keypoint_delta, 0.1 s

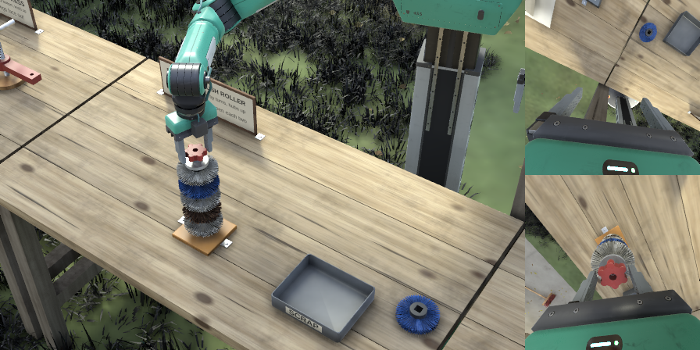R -195 1241 1419, 0 100 0, 83 0 56, 60. L 544 1032 1280, 0 100 0, -95 0 32, 110. Camera 1518, -2 68 73, 100 3 0

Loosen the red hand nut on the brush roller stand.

R500501500534500518467500482 L500500500500500500500500500
